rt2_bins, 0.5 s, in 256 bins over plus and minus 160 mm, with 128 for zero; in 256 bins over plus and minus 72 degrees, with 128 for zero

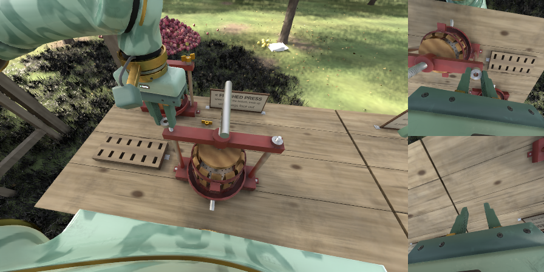R 420 -476 1096, 0 0 -100, 8 100 0, 36. L 342 134 1127, 0 -1 -100, 10 100 -1, 23. Base. Head 9 54. Camera 137 11 1369, 58 9 -81, 15 -99 0

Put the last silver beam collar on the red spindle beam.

0 128 128 128 128 128 128 171 136 127 122 128 128 128 255 128 128 128 128 128
